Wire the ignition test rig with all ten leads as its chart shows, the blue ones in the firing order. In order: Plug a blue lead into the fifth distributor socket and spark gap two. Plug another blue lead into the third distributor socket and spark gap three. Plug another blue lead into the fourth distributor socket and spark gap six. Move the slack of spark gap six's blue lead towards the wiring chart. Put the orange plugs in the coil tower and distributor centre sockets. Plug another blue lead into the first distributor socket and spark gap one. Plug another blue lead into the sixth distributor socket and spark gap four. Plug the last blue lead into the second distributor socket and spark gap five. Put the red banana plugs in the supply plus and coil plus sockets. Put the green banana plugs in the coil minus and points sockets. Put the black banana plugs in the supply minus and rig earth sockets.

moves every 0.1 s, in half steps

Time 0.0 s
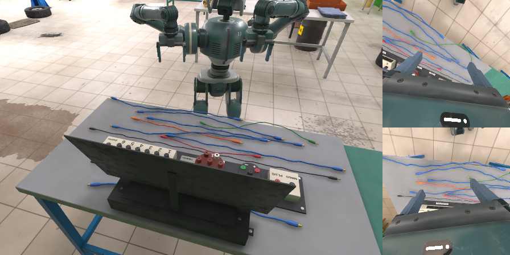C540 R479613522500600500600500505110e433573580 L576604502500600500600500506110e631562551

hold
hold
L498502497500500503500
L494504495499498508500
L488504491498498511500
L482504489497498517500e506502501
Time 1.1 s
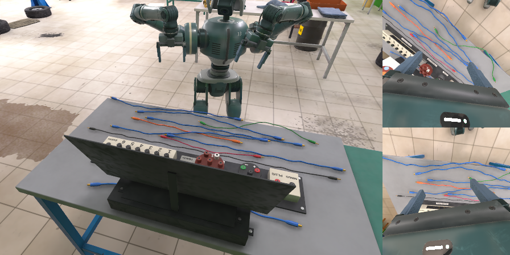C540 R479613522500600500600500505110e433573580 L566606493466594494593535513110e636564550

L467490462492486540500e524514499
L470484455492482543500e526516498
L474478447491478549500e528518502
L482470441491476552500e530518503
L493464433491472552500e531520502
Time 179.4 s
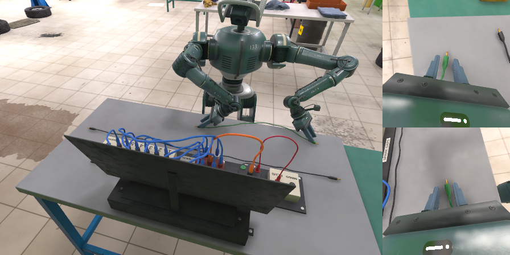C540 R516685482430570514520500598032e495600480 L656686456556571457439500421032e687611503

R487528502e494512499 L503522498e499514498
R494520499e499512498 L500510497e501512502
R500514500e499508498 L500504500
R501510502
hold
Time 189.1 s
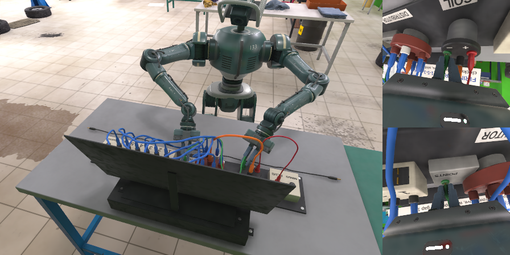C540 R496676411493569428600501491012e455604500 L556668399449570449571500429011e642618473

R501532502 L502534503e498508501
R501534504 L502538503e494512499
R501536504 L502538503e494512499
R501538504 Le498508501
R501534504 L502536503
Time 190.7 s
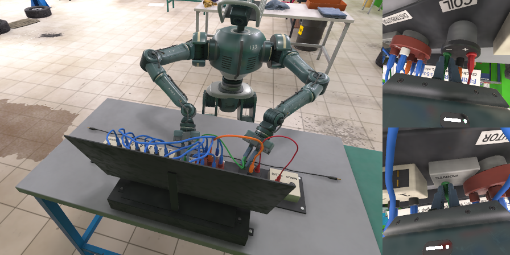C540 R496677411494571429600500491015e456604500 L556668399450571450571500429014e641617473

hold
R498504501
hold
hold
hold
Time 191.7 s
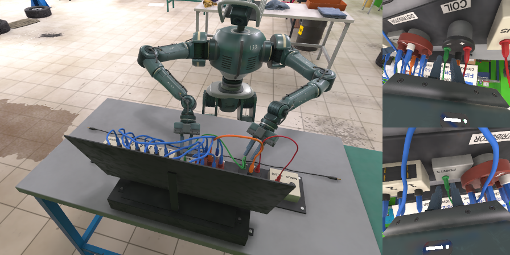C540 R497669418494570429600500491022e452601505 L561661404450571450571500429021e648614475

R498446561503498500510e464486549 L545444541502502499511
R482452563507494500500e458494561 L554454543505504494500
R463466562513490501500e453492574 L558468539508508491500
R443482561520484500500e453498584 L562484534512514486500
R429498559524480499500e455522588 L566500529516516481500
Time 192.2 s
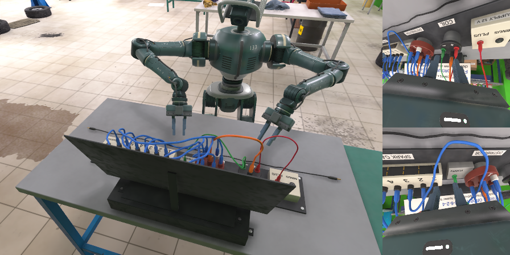C540 R487659436500578437600500501032e441599523 L577651415453578459565500424032e662607481

R420506556526478501500 L568508525517518480500
R413508557527476503500 L569510524517518480500
R413506557527474503500 L571510522516518478500
R413508557528476504500 L571510522513518478500e517488513
R410508556528476507500 L571512522513518478500e513484511
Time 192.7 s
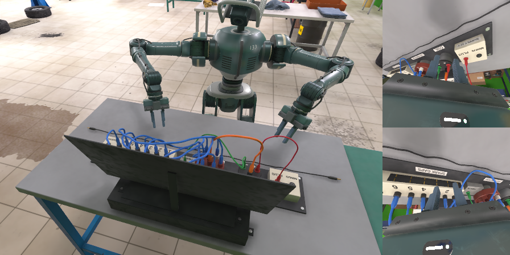C540 R465661450509590457598500520032e433606543 L595654421463590477552500415032e669605485

R411506555528476507500 L571512522512516476500
R410506556526476508500 L573510521512516476500
R407506556524476509500 L573508521512518476500
R407506556525476511500 L574510523511518475500
R407504556527476513500 L574510520510518473500
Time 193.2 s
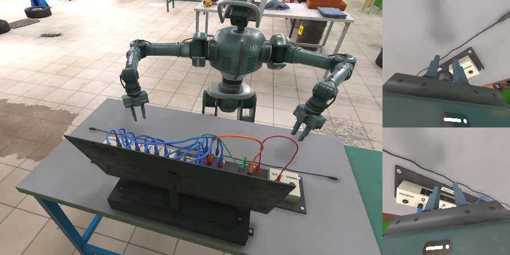C540 R438663467508598485590499544032e432610551 L617657428485599494535500406032e672603489

R409504552525476514500 L569510516510518473500
R414506545523476515500 L563510511508516474500e502490503
R423508534523476518500 L553512501507516475500e494490495
R432508522523476518500 L543514491505518474500e482492486
R443510510521476519500 L530518480505518474500e471498477
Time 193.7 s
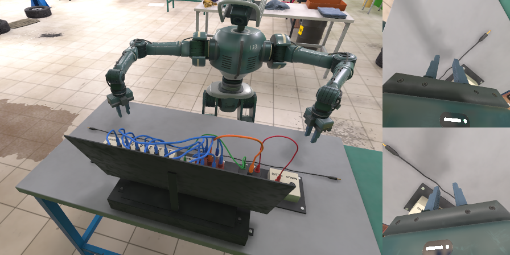C540 R417665478495600507578499563032e432608548 L632660428509600502519500402032e672601488

R448510501520476520500 L522520472504518472500e460496472
R452510498520476520500 L518520470504518472500e457498472
R452510498519476519500 L516518468503518473500
R453508497517476520500 L518518467501518474500
R452510498517476523500 L519520469500518473500
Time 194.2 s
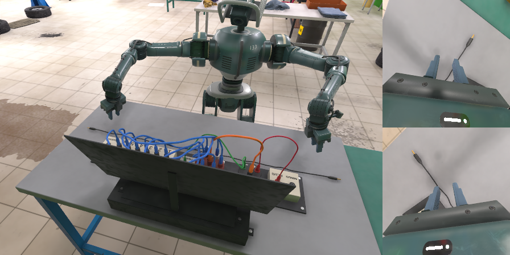C540 R403668477473594521561500579032e434606539 L637665419534594501501500400032e661602481

R452510495515476524500 L518518467499518471500
R452510495514476522500 L517518465498518474500
R452508495514476522500 L517518465497518475500
R451508494512476523500 L518516467495518474500
R452508493511476525500 L515516467495516474500
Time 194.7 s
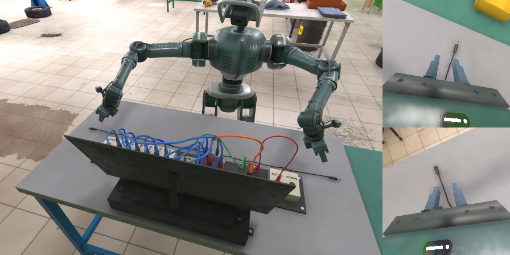C540 R390670476448582524541499591032e435607534 L642670410556582491484500401032e651605476

R454510494508476524500e497518500 L515518467495516474500
R458514494505480521500e498518501 L515522469495516476500
R463522497506484518500e500514497 L515526474494512482500
R473524497504488512500 L514532482497508490500
R480528500502494506500 L512530489498506494500
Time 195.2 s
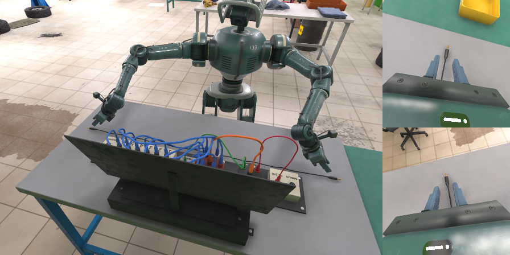C540 R380675475433571519527499596032e435610533 L646677403568571482473501404032e644610474

R488522501500498503500 L508524494
R494516502 L505516496
R497508500
R500504500 L500504500
hold
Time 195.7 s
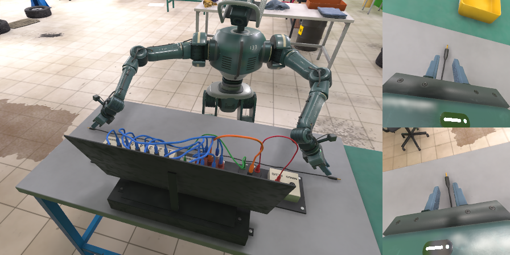C540 R379679475432571519527500596032e436612532 L647680403568571481473500404032e644613474

hold
hold
R490506503 L510504497
R476512508 L525512494
R464522512500502500500 L537524490e502512499
R461530511500504500500 L539532489
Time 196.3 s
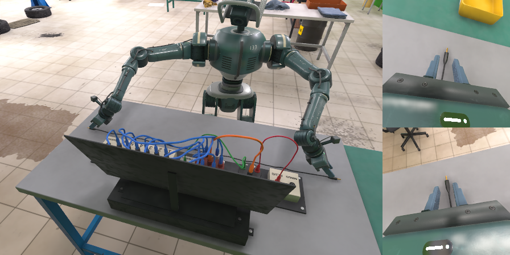C540 R375681476432571519527500596032e436613530 L651682402568571481473500404032e644614474

R470534510 L528534492
R486530505 L515530497
R494522502 L504522499
R499514498 L500512500
R500506500
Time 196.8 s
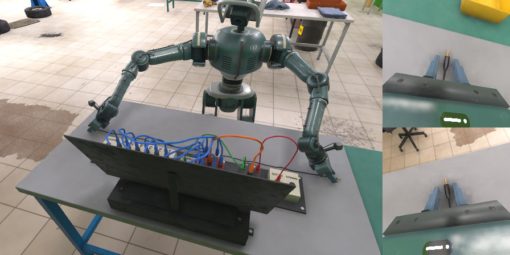C540 R370688478432571520528500596031e438616527 L656689400568571481473500404032e644619474

L500504500500498500500
hold
R500504500500500500468 L500504500500500500468
hold
hold
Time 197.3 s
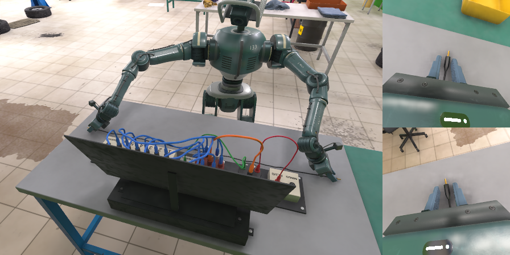C540 R370688478432571519528501596032e437616527 L656689401568571481473500404020e643619474

hold
R500502500502500499500
hold
hold
hold
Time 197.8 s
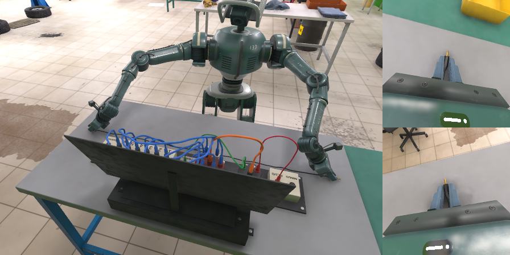C540 R370688478432571519528501596013e438616527 L656689400568571481473500404012e643619474

hold
hold
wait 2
R503494500 L499496498
R504484499 L497484500
R505462496499500496500 L494462502501500504500
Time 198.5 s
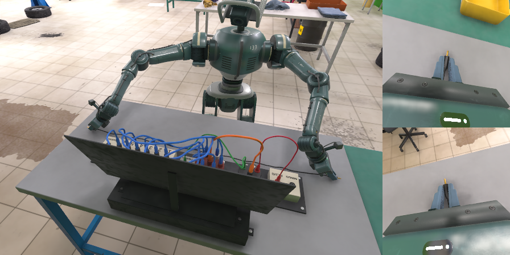C540 R370686478433571520528500596012e437615528 L655687400568571481473500404012e644618474

R506442495498500491500 L490442500502500509500
R510422493495500486500 L487422499503500515500
R513408491494500482500 L486408501506500518500e520440507
R517404490495502479500 L484404502508498521500
R519406489495504479500 L481406504508498524500
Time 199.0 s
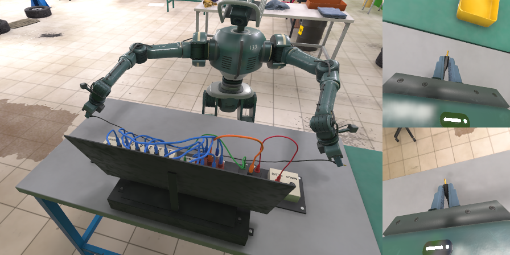C540 R373665476443580517528500596012e435609534 L652666400557580484473500404012e649604476

R527420485495510479500 L479420508506494525500
R538436484494516482500 L475436516507490527500
R550452481494524485500 L468454521507488530500
R556466479494530485500 L466466528505484531500
R562474477494532485500 L462474530505482531500
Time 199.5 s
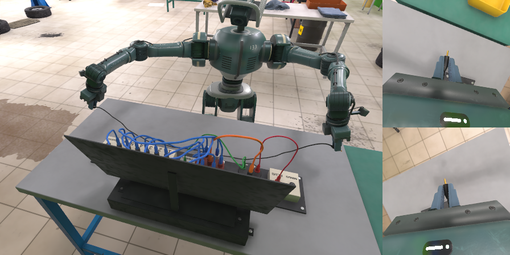C540 R386648471463591520548500588012e437603529 L643649406532595495485499401012e653597478

R563478478492532486500 L462478530505482531500
R562478477491532487500 L462476530504480532500
R558478477491532487500e511484482 L462476526501480532500e522490513
R549480479487530485500 L463478517501478529500
R536482478484528485500 L466480508500476527500
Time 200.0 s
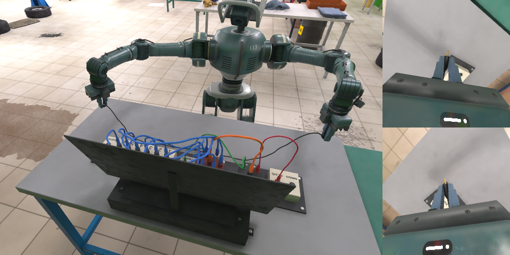C540 R402642464482597518571500570012e440600523 L633643412504600500505500400012e658595481

R522484479481524481500 L468482494499474526500
R512484479479522481500 L470482482498472524500
R505486479477522482500 L471484477495470521500
R500486480475522483500 L474484475494470519500
R499486481474520485500 L474482475494470519500
